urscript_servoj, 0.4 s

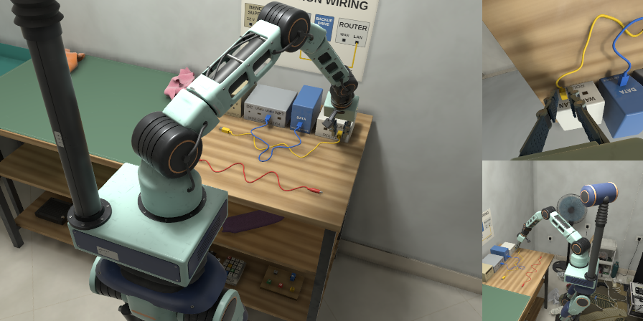R joints 25 59 -1 77 29 22 -51, 691 -264 63, 45 -2 -89, 0 100 -2, 24. Torso joints 406. Base. Camera -594 -387 917, 74 27 -62, 36 -93 2
servoj([0.4365, 1.0223, -0.0193, 1.3416, 0.5127, 0.3909, -0.8848])
rq_move(211)
set_torso([0.406])
set_base([0.000, 0.000, 0.0000])

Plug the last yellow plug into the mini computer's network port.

servoj([0.4930, 0.8863, 0.0708, 1.4820, 0.4637, 0.4299, -1.0292])
set_base([0.000, 0.000, -0.0001])
